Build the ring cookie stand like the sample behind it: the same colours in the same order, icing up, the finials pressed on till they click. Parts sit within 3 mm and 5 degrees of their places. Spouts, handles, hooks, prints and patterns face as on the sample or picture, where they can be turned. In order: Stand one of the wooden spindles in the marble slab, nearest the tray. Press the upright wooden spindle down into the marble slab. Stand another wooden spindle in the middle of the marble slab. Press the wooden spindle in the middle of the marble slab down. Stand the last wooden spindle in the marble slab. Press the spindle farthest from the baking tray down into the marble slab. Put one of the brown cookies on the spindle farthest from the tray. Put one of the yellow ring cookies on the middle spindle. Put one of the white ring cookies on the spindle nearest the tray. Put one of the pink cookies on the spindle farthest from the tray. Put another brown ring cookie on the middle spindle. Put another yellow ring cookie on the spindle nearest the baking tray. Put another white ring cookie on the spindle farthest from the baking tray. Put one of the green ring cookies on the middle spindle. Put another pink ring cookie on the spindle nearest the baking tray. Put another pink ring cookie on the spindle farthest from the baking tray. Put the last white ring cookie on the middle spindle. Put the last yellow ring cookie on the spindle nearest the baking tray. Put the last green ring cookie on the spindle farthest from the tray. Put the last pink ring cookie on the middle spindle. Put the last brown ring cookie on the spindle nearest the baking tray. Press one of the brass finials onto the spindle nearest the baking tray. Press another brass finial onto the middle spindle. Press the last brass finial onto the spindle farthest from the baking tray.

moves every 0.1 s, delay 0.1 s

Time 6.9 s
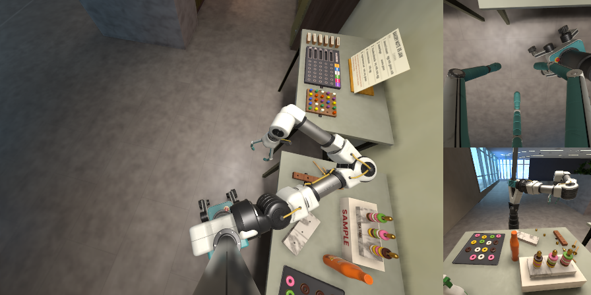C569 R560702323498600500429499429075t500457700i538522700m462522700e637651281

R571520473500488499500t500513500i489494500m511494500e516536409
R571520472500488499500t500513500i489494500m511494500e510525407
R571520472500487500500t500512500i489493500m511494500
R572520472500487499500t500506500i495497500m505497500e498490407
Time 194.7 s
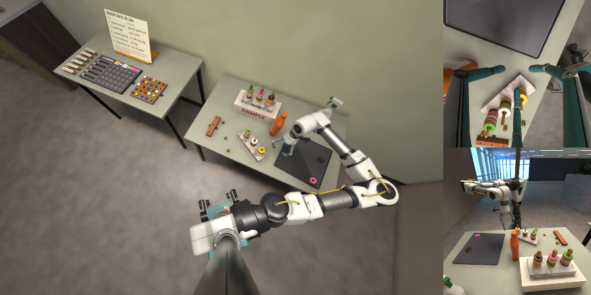C569 R596724335500600500434500425057t500465699i530517699m469518699e642646261

R560521452500496500500
R560520453500496500500e495483437
R560520453500496499500e493489441
R560521453500496499500
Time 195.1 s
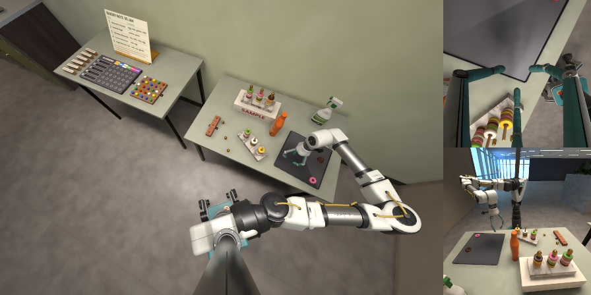C568 R614730321499600500437500422057t500465699i530518699m469518699e642639240

R560521453500496499500
R560521452500496500500
R560520453500496500500e489499459
R559520453500496500500e489503462
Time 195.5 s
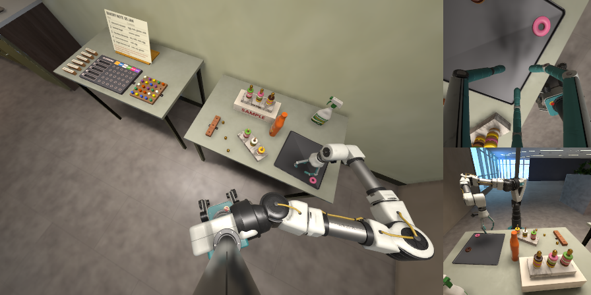C568 R632737308500600500441500419057t500465699i530517699m469518699e639636224

R558521455500496499500e491507469
R550525460500496499500e494510478
R540527469e497512487
R525528479e500513495
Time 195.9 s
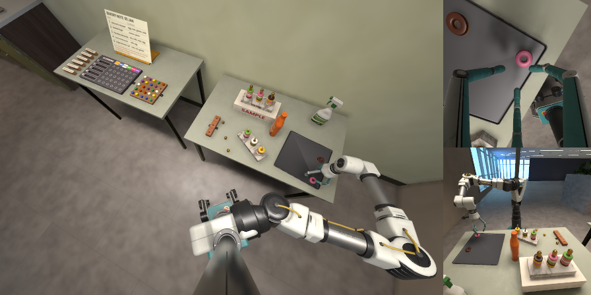C568 R650744295500600500444500417057t500465699i530517699m469518699e636637213

R513525489
R505518495
hold
hold
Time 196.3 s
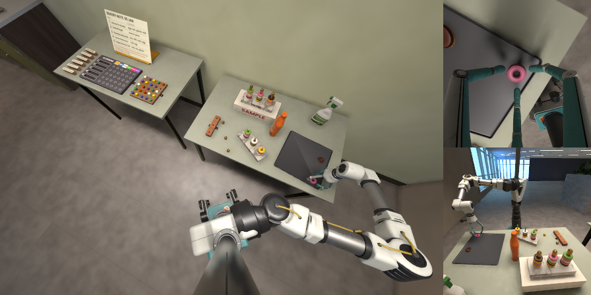C568 R655752291500600500445500417057t500465699i530517699m469518699e635640211

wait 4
R498498500
R498499501
hold
hold
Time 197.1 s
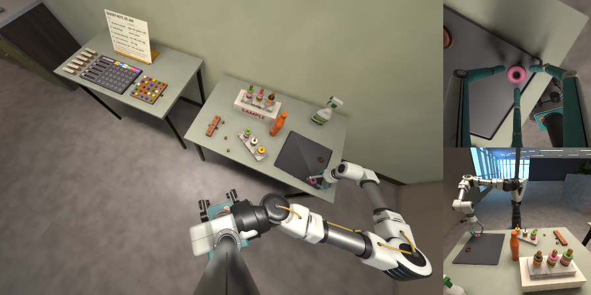C568 R655752291500600500445500417057t500465699i530517699m469518699e636640211

hold
hold
R499503500t500504500i496498500m504498500
R499507499
R499509499t500504500i496498500m504498500
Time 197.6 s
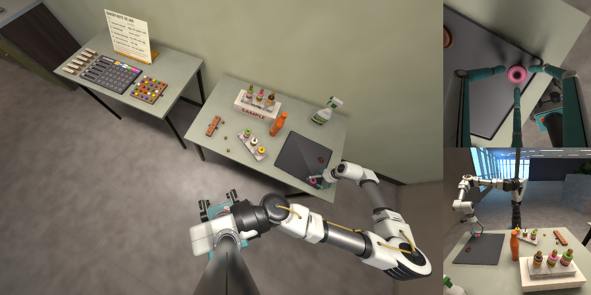C568 R654753291500600500445500417053t500467699i528516699m471517699e636640212

R499507499t500504500i496498500m504498500
R499504500t500504500i496498500m504498500
Rt500504500i497498500m504497500
Rt500504500i497498500m504497500
